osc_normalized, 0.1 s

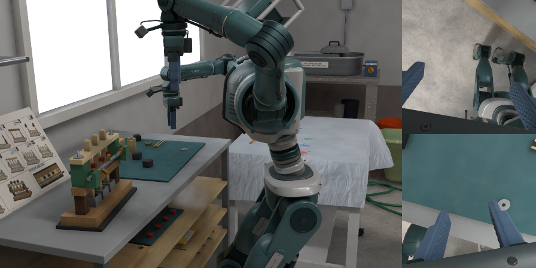R 359 -365 143, 0 0 -100, 25 -97 0, 50. L 299 297 419, 0 0 -100, 0 -100 0, 110. Base. Camera 229 1532 613, 1 -97 -26, -100 0 -2

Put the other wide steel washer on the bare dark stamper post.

[-0.062, -0.111, -0.050, -0.003, -0.006, -0.060, 0.09, 0.000, 0.000, 0.000, 0.000, 0.000, 0.000, -1.00, 0.000, 0.000, 0.000]
